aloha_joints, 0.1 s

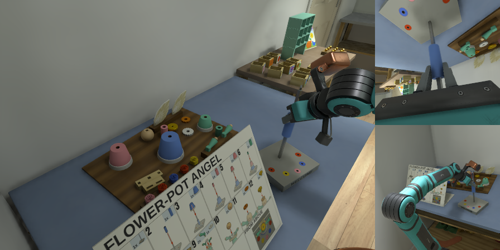R joints -7 -24 129 -35 45 56, 530 -32 182, 58 -34 -74, 50 87 0, 25. Base. Camera 309 607 586, 59 -56 -58, -68 -73 1
[-0.126, -0.420, 2.244, -0.610, 0.789, 0.969, 0.23, 0.000, 0.000, 0.000]

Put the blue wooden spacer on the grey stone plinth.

[-0.127, -0.403, 2.313, -0.662, 0.721, 1.042, 0.18, 0.000, 0.000, 0.000]
